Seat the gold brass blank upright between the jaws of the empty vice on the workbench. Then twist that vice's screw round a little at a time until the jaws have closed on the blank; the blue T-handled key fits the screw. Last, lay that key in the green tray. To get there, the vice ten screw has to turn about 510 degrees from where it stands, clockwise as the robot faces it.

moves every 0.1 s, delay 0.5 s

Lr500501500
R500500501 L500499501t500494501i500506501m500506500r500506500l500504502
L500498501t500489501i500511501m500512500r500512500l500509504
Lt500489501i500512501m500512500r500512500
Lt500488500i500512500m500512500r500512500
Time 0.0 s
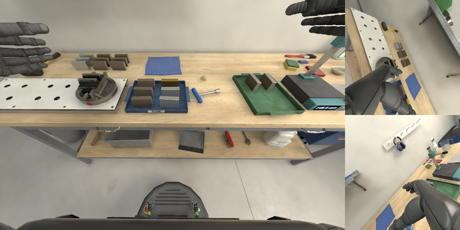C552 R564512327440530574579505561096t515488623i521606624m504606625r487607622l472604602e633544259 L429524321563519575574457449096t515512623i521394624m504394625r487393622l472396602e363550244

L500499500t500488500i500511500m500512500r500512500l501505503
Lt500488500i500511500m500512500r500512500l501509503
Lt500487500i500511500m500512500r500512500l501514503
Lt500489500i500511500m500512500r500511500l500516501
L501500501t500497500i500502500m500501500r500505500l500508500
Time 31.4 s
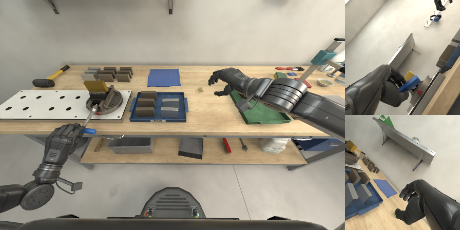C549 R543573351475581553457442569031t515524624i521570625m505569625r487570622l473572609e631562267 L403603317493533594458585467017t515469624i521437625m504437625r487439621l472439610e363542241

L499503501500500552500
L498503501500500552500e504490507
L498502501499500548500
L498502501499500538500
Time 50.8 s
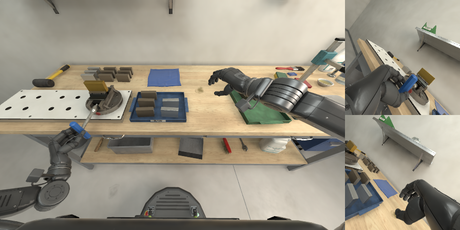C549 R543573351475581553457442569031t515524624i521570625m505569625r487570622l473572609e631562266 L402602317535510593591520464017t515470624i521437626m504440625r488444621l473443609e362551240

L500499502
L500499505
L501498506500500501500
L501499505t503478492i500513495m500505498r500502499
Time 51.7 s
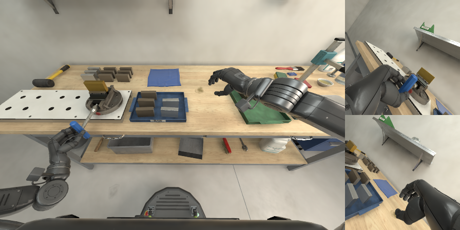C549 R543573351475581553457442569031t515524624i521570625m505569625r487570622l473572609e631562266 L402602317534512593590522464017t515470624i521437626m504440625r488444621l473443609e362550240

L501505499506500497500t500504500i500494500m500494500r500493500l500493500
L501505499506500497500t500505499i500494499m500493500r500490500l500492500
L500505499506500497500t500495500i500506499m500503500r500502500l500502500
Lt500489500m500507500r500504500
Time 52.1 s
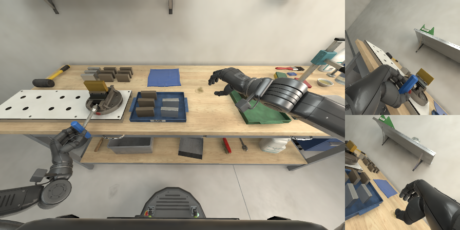C549 R543573351475581553457442569031t515524624i521570625m505569625r487570622l473572609e631562267 L402603318535506594591522465021t515473624i521436626m504439625r488443621l473442609e362554239

L500500501501500499500t500487500i500512500m500511500r500504500l500505500
L501499501t500496499i500501499m500499500r500502500l499500500
L501498501499500500500t502486495i500506497m500500498l500499500
L501498501498500501500t503475490i499511495m501503497
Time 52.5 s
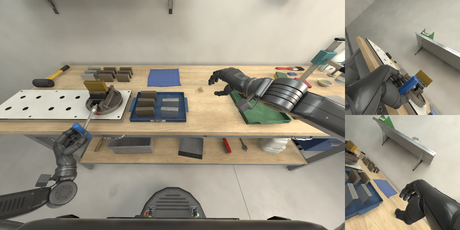C549 R543573351475581553457442569031t515524624i521570625m505569625r487570622l473572609e631562266 L402605317535496594592521467029t515476624i521431626m504433625r487435621l473435609e363562237

L501497501t503472489i499515495m501507497r500504499
L500495500497500501500i499516495m501508498
L500493500496500500500r501505498l500501500
L501492501495500500500
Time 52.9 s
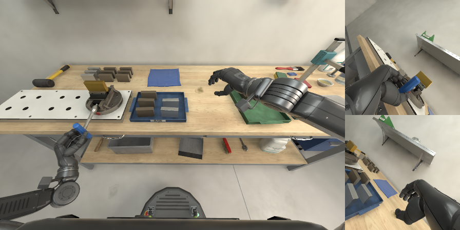C549 R543573351475581553457442569031t515524624i521570625m505569625r487570622l473572609e631562267 L402606317535492593592520468019t515472625i521437626m504439626r487439621l473439609e363564236

L501493501495500500500i500516494m500507497
L501495499
L500498498
L500499496
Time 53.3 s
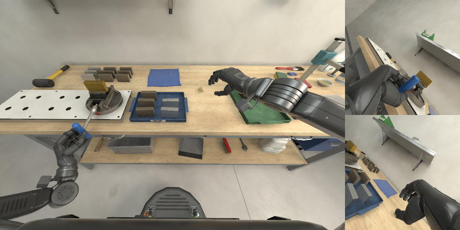C549 R543573351475581553457442569031t515524624i521570625m505569625r487570622l473572609e631562266 L402604317535496594592520467016t515469624i520436625m504438625r487439622l473438609e362560237

L500499496
hold
hold
hold
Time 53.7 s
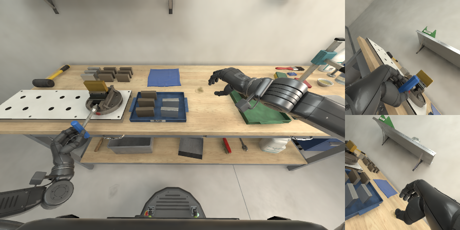C549 R543573351475581553457442569031t515524624i521570625m505569625r487570622l473572609e631562266 L402603317535501594592518466016t516469624i521437625m504438625r488440621l473439609e362556238

L501499497
L501499494
L502498488500500501500
L506498485502501504500
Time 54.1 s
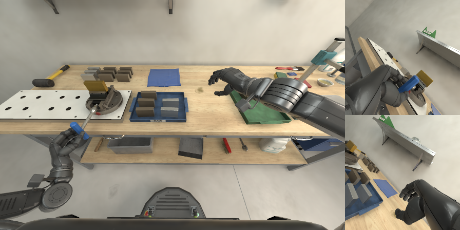C549 R543573351475581553457442569031t515524624i521570625m505569625r487570622l473572609e631562266 L402603315535501594592518466016t515469624i521437625m504438625r488440621l473439609e362555238

L516497488504503508500
L527496495507504513500
L541494506510507517500
L551493515513509521500
L555492521514510522500e512553488
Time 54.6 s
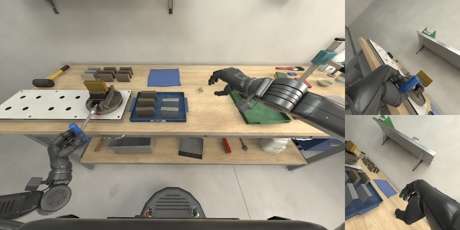C549 R543573351475581553457442569031t515524624i521570625m505569625r487570622l473572609e631562266 L402603313535501594592518466016t515469624i521437625m504438625r488440621l473439609e362554239

L557492523514510523500e515552494
L557492523514510523500e517546503
L558492523514510523500t501473489m500506498r500502499
L558491523514511523500
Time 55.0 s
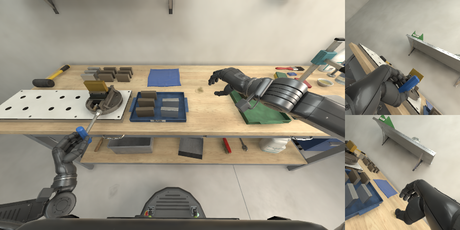C549 R543573351475581553457442569031t515524624i521570625m505569625r487570622l473572609e631562267 L413601310540499592585536463016t516469624i521437625m504439624r488440621l473439609e363563236

L557492523514511523500
L557492524514511524500
L557492524513510524500
L558491524513510524500
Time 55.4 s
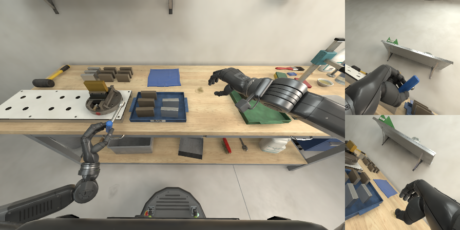C549 R543573351475581553457442569031t515524624i521570625m505569625r487570622l473572609e631562266 L439598320554497584560571464016t516469624i521437625m504439624r488441621l473439609e371589235

L557491523513511523500e519511544
L557490523514511523500e520505550
L557490523514511523500e522499553
L557490523514510523500e523492555
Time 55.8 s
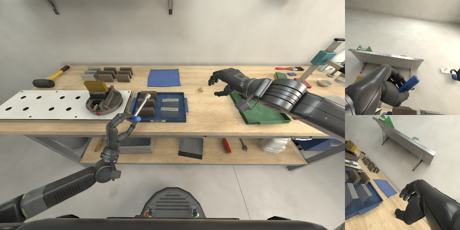C549 R543573351475581553457442569031t515524624i521570625m505569625r487570622l473572609e631563266 L460596328565500576533590472016t516469624i521437625m504438625r488440621l473439609e377599242

L558490523513510523500
L557490523513510523500
L555490522512510521500
L548491520510508517500
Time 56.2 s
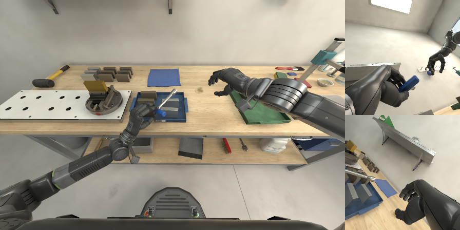C549 R543573351475581553457442569031t515524624i521570625m505569625r487570622l473572609e630562266 L487592338575510566494599492016t516469624i521437625m504438625r488440621l473439609e388605264

L539493516507505513500
L526495511504503508500
L516497506
L506498502501501501500
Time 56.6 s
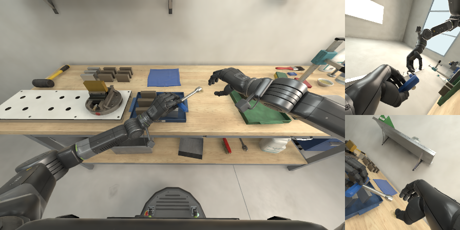C549 R543573351475581553457442569031t515524624i521570625m505569625r487570622l473572609e630562266 L508589346578522559466593511016t516469624i521437625m504438625r488440621l473439609e396599282

Lt500474490
hold
hold
hold
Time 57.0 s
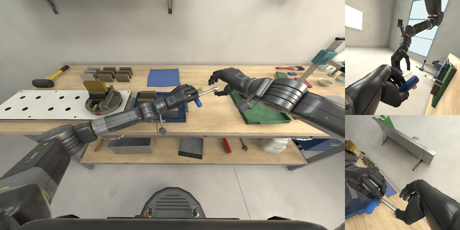C549 R543573351474581553458442569031t515524624i521570625m505569625r487570622l473572609e630562266 L525588353578530555450583524016t516469624i521437625m504438625r488440621l473439609e406589298

hold
hold
L498498498
hold
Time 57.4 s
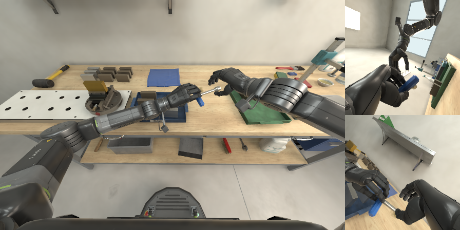C549 R543573351474581553457442569031t515524624i521570625m505569625r487570622l473572609e630562266 L527588354578531555449583525016t515469624i521437625m504438625r488440621l473439609e408588300

hold
L498498499
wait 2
R498501501499500500500
R496505505497499499500
R494511509495498498500
R493515513494498498500
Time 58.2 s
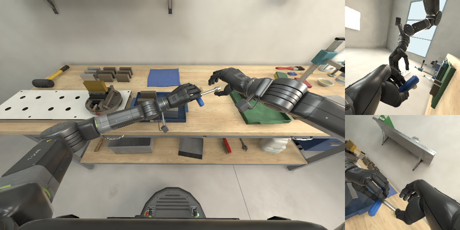C549 R543573351474581553458442569031t515524624i521570625m505569625r487570622l473572609e630562266 L527587354578531555449583525016t515469624i521437625m504438625r488440621l473439609e408588300

R492518514494499499500
R492519514496499499500
R493518510498499499500 L499498498
R495514507t500502500i500499500m499497500r500496499l500498500
